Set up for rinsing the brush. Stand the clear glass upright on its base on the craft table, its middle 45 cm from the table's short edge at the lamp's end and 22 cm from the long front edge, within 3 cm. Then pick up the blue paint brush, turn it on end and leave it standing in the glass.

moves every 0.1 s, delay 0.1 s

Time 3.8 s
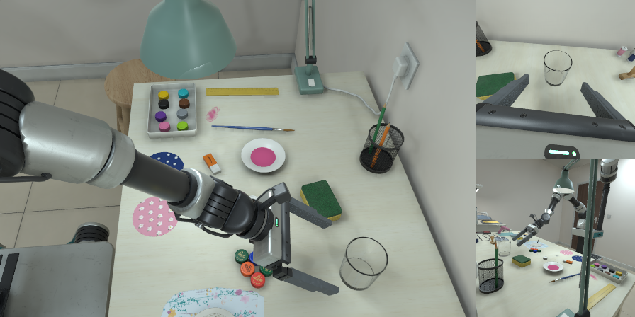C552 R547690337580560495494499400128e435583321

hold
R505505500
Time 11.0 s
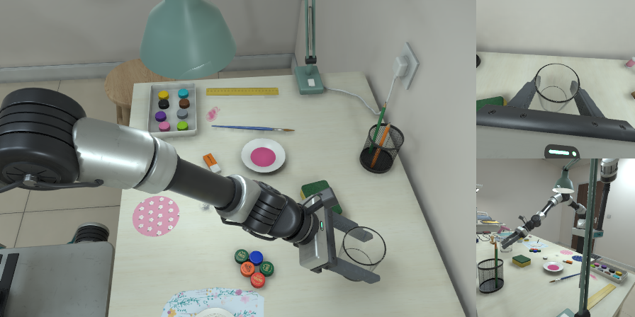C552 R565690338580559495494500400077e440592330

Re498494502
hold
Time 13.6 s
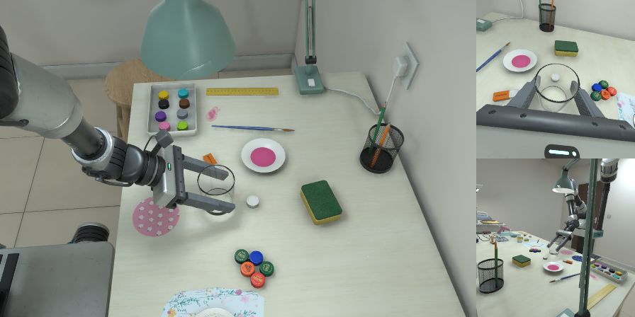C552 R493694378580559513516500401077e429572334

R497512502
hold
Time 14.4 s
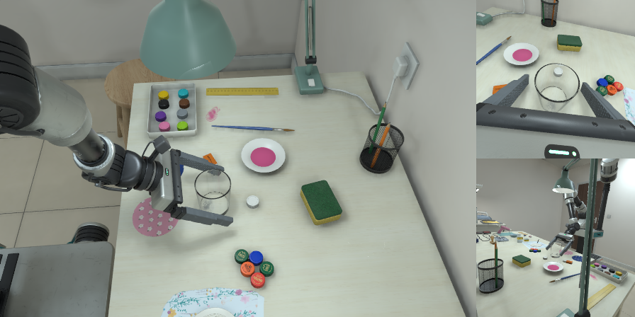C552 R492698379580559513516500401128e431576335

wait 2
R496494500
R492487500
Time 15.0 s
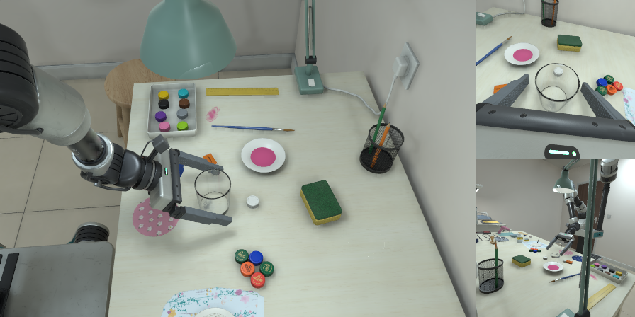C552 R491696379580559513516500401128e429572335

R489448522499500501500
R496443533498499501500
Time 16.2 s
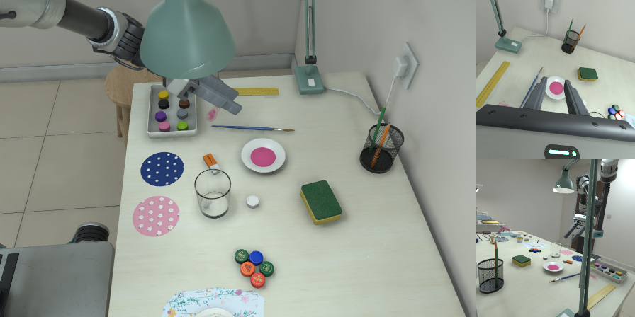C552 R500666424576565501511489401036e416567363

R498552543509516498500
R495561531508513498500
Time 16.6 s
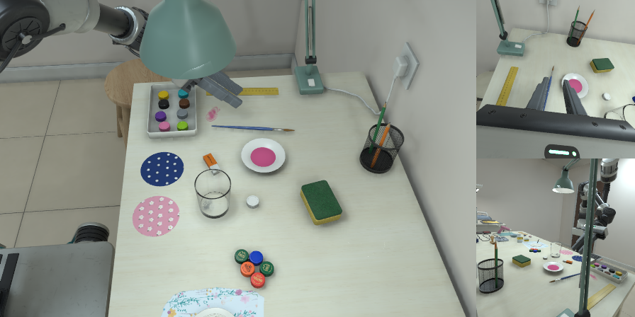C552 R500681438576565494494498400036e421584378

R500550506
R502541502
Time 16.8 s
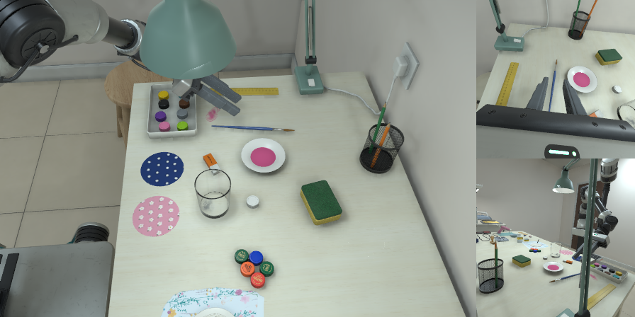C552 R499691439576564494492500400036e422590381

R504530501
R503521500
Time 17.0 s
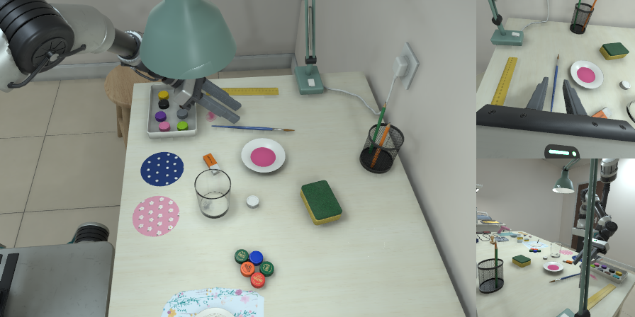C552 R500697440577564494492500400036e423594382

hold
R501505500
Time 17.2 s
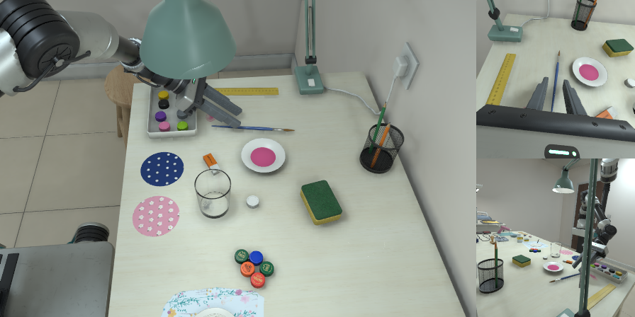C552 R500700440577564494492500400036e423596383

hold
hold
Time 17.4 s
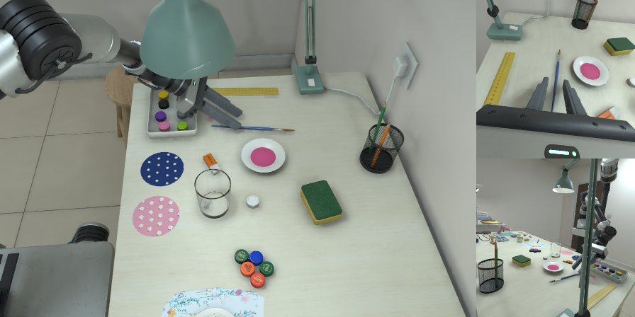C552 R500701440577564494492500400036e423596383

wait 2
R501502499
R501504499500501500500
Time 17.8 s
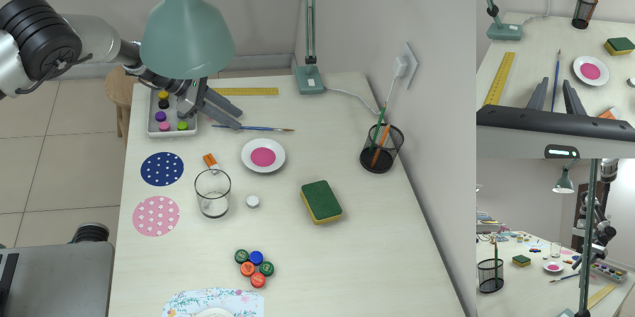C552 R500701440577564494492500400036e423596383

R502506498
R502506498499502499500
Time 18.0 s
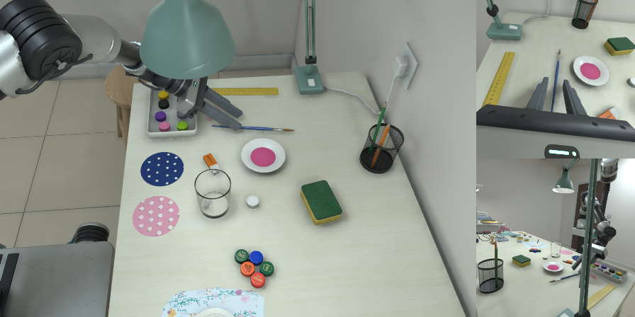C552 R501702440577564494492500400036e423597383

R502506498
R501506499
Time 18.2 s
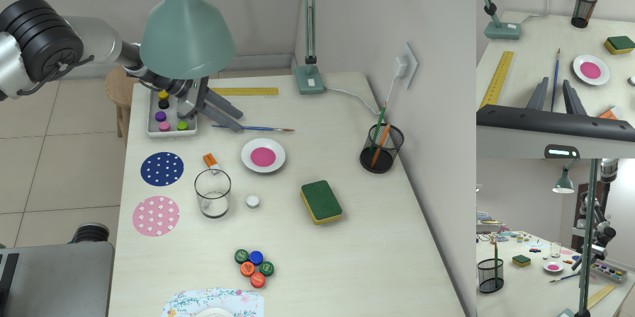C552 R501703439577564493491500400036e423598384

R501506500500500500500
R500507500
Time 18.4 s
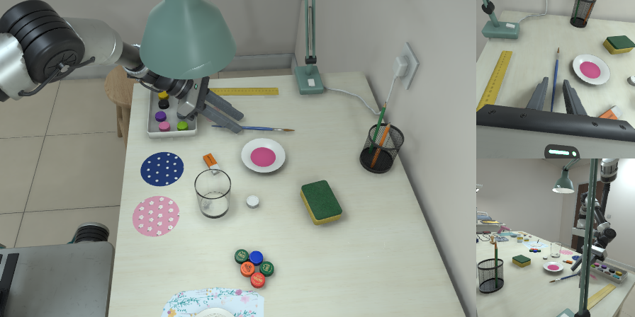C552 R501703439577563492490500400036e423599384

R500507501
R500507500
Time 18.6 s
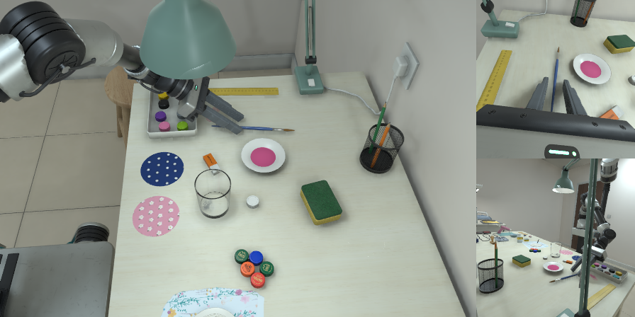C552 R501705439577564492490500400036e424600384

R500507500
R500500500
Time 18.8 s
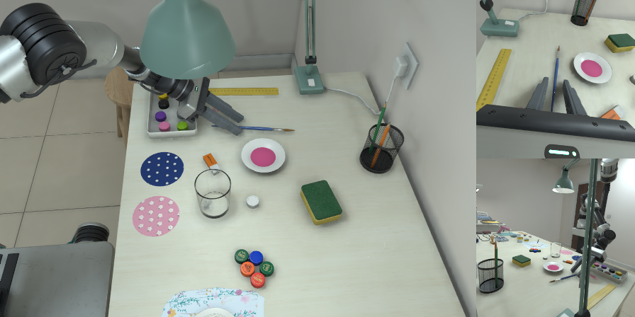C552 R501705439577563492490500400036e424600384

hold
hold
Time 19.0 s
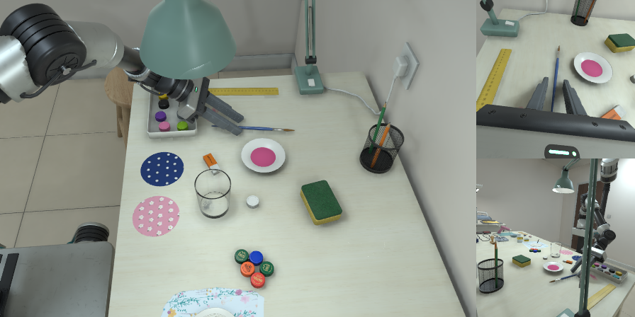C552 R501705439577563493491500400036e424600384

hold
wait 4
R500500500500500500464
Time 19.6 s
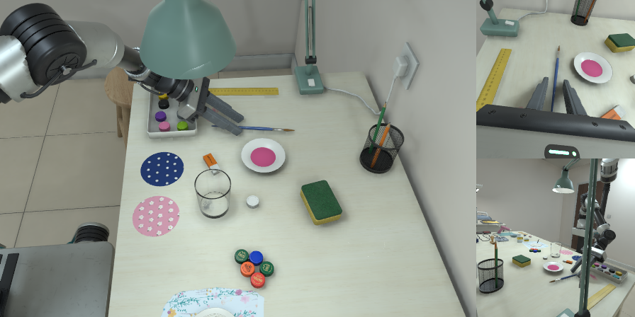C552 R501705439577564492490500400036e424600384

hold
hold
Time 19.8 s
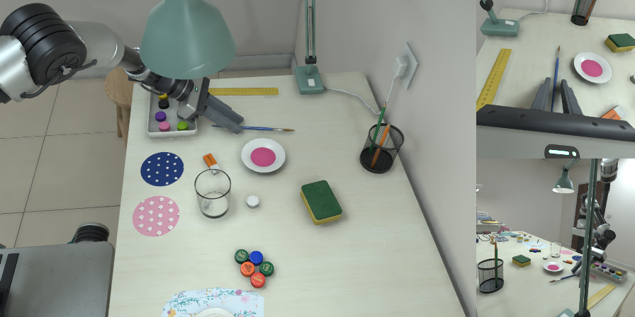C552 R501705439577564493490500400006e424600384

hold
R500499500
R500493500
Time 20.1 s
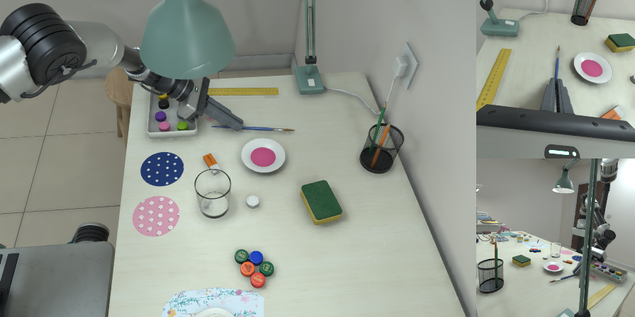C552 R501705439577564492490500400005e424600384

R500486499
R499475496
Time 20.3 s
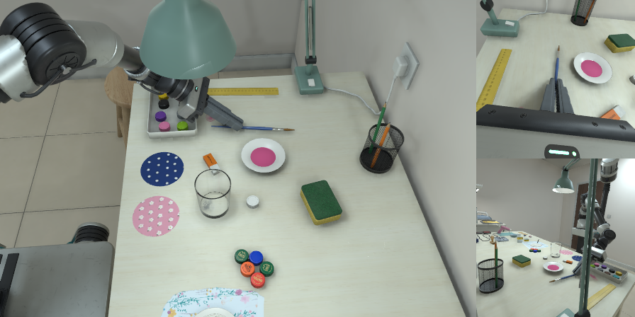C552 R501704439577564493491500400005e424599384

R499468493
R499468492
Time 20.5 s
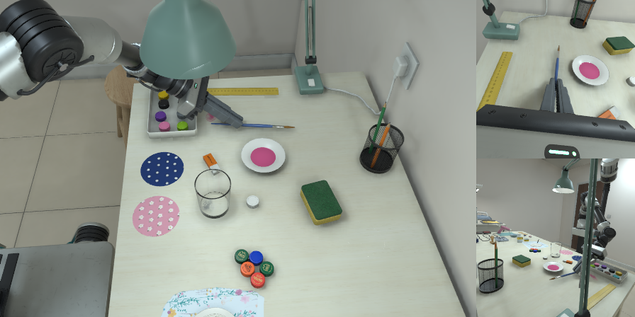C552 R501699439577563493491500400005e423595382

R499475492
R499485494
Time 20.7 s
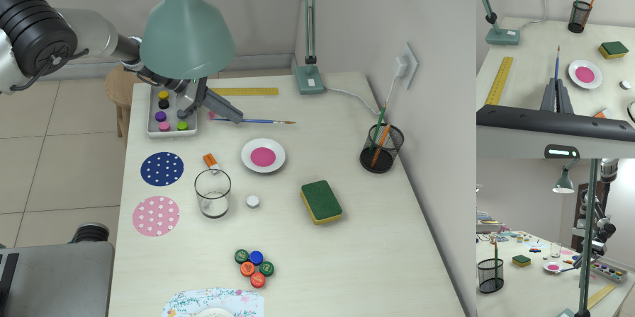C552 R501695437577564493491500400005e423591381

hold
hold
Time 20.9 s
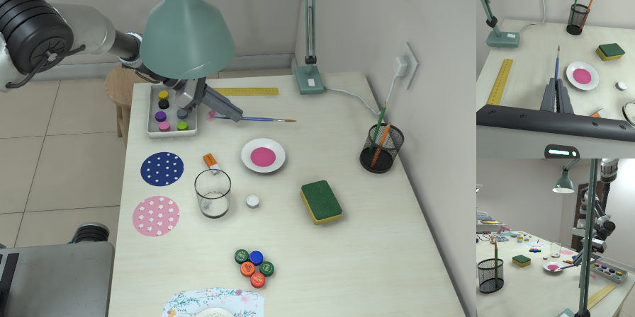C552 R501693436577564493491500400005e422590380

hold
hold
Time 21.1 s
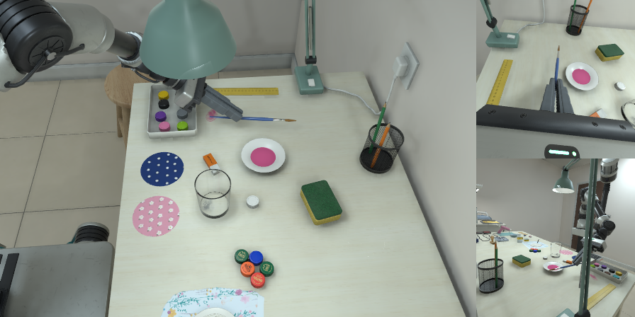C552 R501693436577564492490500400005e422590380

R496499500498499500500
R492497499496498501500
R487495494492496502500
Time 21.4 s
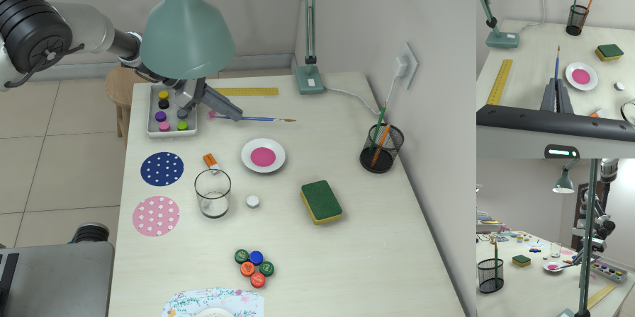C552 R500692436577564492491498400005e422589380

R484492489488493503500
R483490483483491504500
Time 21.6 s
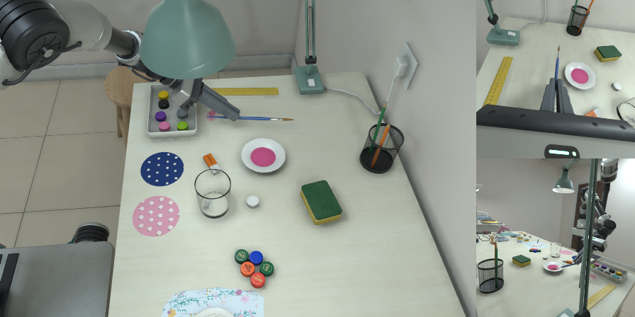C552 R498692435576564491494493400005e421587379

R484487479480490505500
R485486476479489506500
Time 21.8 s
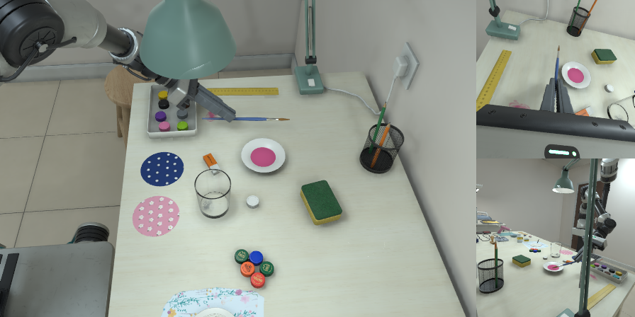C552 R495690432575565489500483401005e420584378

R486485476478489506500
R486484475478489506500
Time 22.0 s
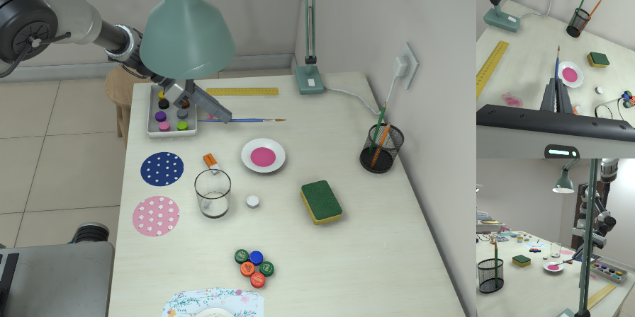C552 R493687428574566486507472404005e419581377

R487483476478489506500
R487482475478490507500
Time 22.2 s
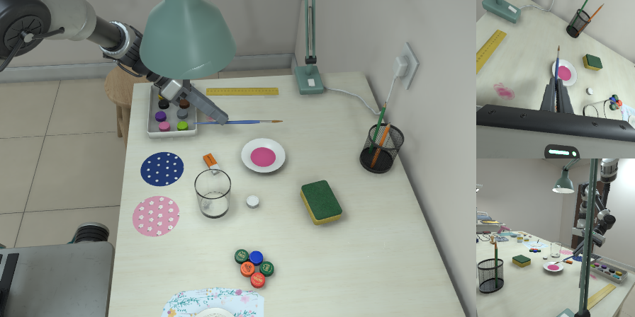C552 R491685425573566483513461409005e418578375

R486481475477490507500
R486479475477490507500
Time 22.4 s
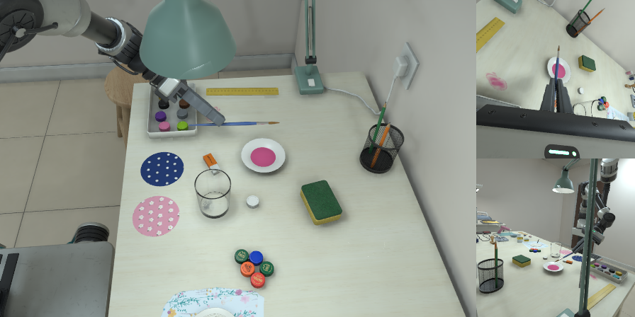C552 R489682421571567479520451415005e417576374

R485479475477490507500
R486477474478491507500
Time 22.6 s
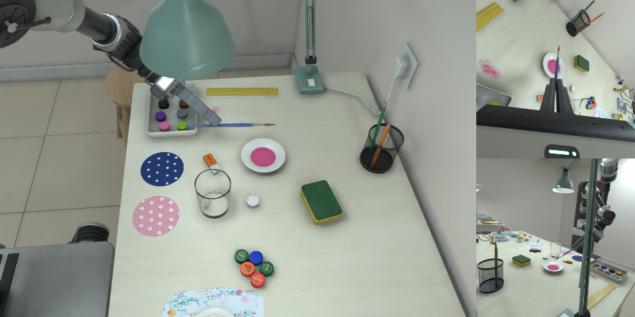C552 R486679417570566475527442423005e416573373

R485477474478491507500
R485476474478491508500
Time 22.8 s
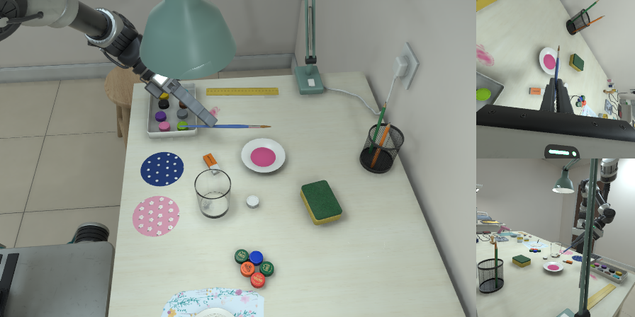C552 R484675413569566470533435432005e414570371

R484476474477491508500
R485475474477492509500
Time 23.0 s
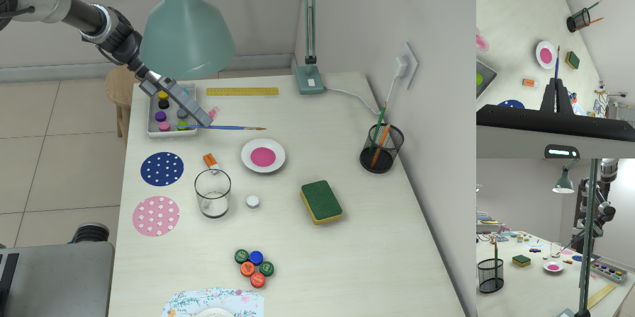C552 R482671409568565466539429442005e412568370

R484475474477492509500
R484475474478492509500
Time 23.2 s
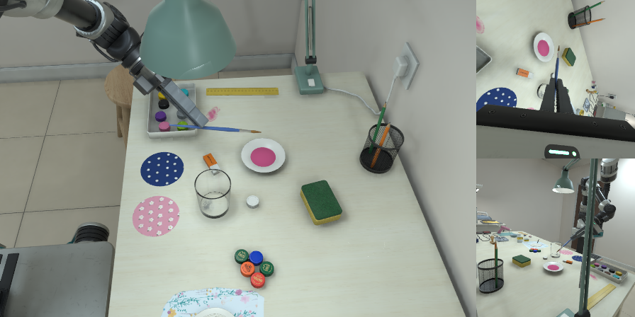C552 R479668405566564461545424452005e411565369

R484474474478492509500
R484474474478492510500
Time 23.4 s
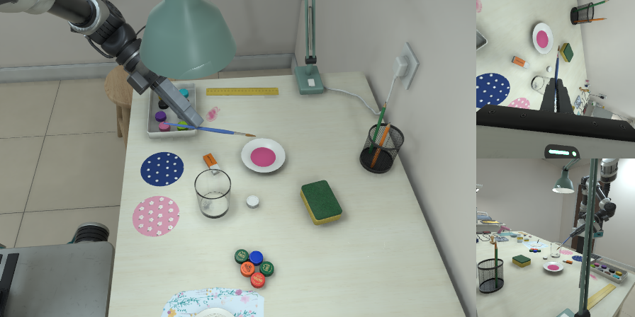C552 R477664401565562457551422464005e409563367

R485474475478492511500
R486476475478492511500
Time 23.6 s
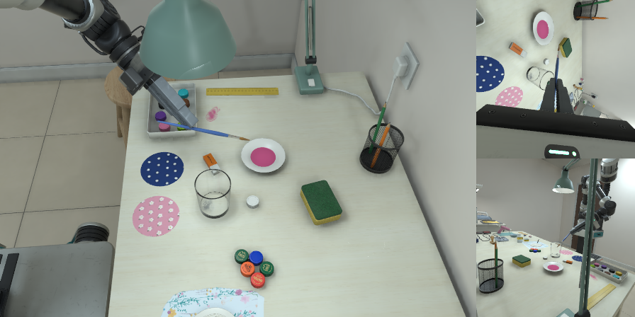C552 R474659397564560453556421475005e407561366

R486477475479493512500
R487478476479493512500
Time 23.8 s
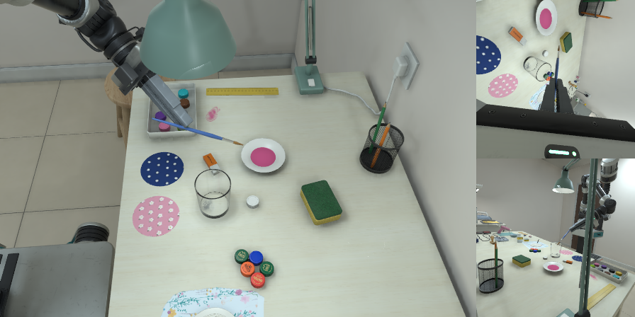C552 R472656393563559449562423487005e406559365

R488478477480493513500
R491481479480493514500
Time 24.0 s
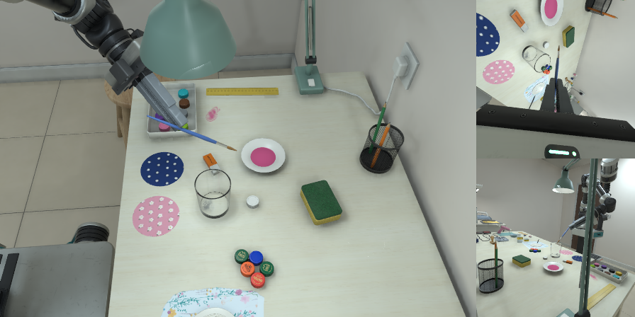C552 R470653390561557445567426498005e405558363

R493482480481493515500
R495487481483493515500
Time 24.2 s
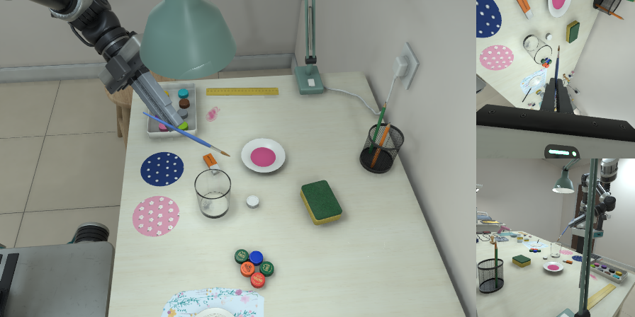C552 R469650386558556441573432508005e404557362

R497491483485493514500
R499501484488494512500
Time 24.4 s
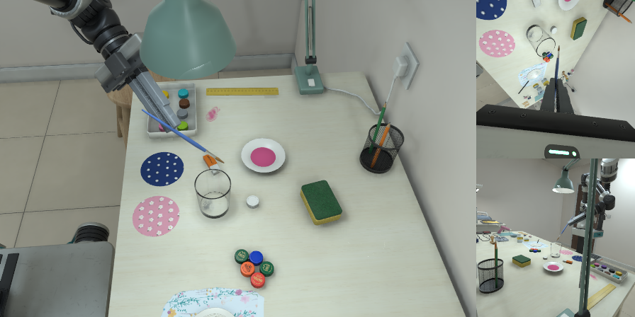C552 R468648384556555439578439516005e404556361

R500512486490495510500
R502524490494497507500
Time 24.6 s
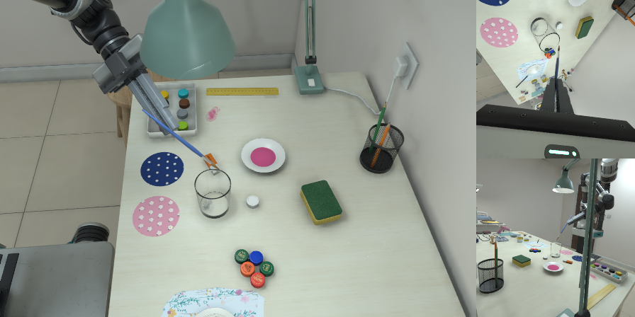C552 R468649381555555437581445522005e405556361

R502532495
R503537498
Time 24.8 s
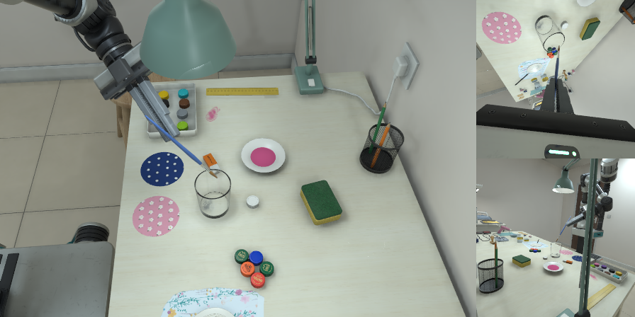C552 R468653380554555436582448525005e407558362

R504539500
R505539500
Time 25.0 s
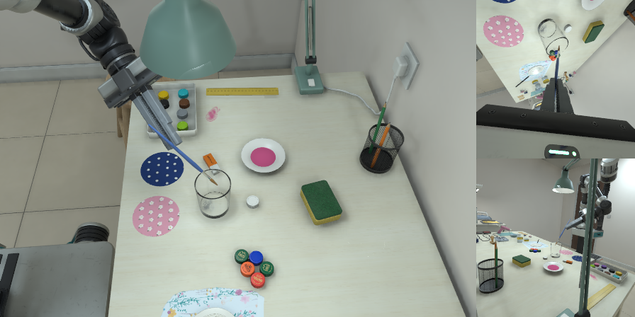C552 R469659380554555436582448525005e409561364

R506537500
R506533500e517520508
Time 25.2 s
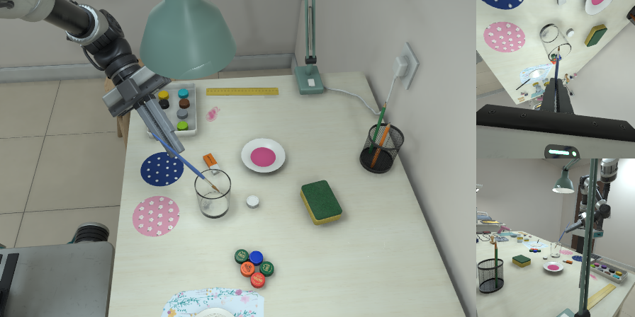C552 R470665380554555436582449525005e412564366

R506527500
R504520500
